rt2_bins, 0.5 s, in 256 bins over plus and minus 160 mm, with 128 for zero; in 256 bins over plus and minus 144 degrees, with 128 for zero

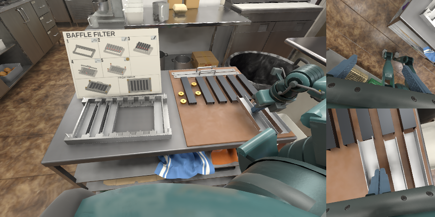R 261 -559 70, 31 -14 -94, -41 -91 0, 1. L 337 277 239, 0 1 -100, 0 -100 -1, 110. Base. Head -30 46. Camera 99 -40 491, 60 -35 -72, -50 -87 0

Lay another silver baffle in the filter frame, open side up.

0 156 169 139 128 128 128 254 128 128 128 128 128 128 0 128 128 128 128 128
